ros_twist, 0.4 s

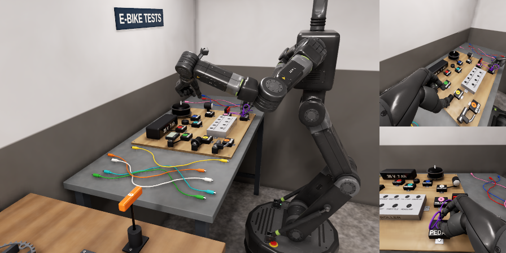R 337 -153 883, 23 56 -80, 96 -28 7, 0, tips 14 36 124, 16 57 126, 6 45 62, -10 43 56, -22 42 50. L 438 400 1112, -29 -49 -82, -87 50 0, 10, tips 15 -29 125, 15 -64 126, 6 -44 74, -10 -40 66, -21 -39 60. Base. Camera 21 1519 1421, 35 -87 -35, -93 -36 -2

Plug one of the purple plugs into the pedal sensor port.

right_twist: {linear: {x: -0.002, y: -0.001, z: -0.019}, angular: {x: 0.00, y: 0.00, z: 0.00}}
right_gripper: {position: 0.000}
right_thumb: {thumb_x: 0.000, thumb_y: 0.000, thumb_z: 0.000}
right_index: {index_x: 0.000, index_y: 0.000, index_z: 0.000}
right_middle: {middle_x: 0.000, middle_y: 0.000, middle_z: 0.000}
right_ring: {ring_x: 0.000, ring_y: 0.000, ring_z: 0.000}
right_little: {little_x: 0.000, little_y: 0.000, little_z: 0.000}
left_twist: {linear: {x: 0.000, y: 0.000, z: 0.000}, angular: {x: 0.00, y: 0.00, z: 0.00}}
left_gripper: {position: 0.010}
left_thumb: {thumb_x: 0.000, thumb_y: 0.000, thumb_z: 0.000}
left_index: {index_x: 0.000, index_y: 0.000, index_z: 0.000}
left_middle: {middle_x: 0.000, middle_y: 0.000, middle_z: 0.000}
left_ring: {ring_x: 0.000, ring_y: 0.000, ring_z: 0.000}
left_little: {little_x: 0.000, little_y: 0.000, little_z: 0.000}
cmd_vel: {linear: {x: 0.000, y: 0.000}, angular: {z: 0.000}}
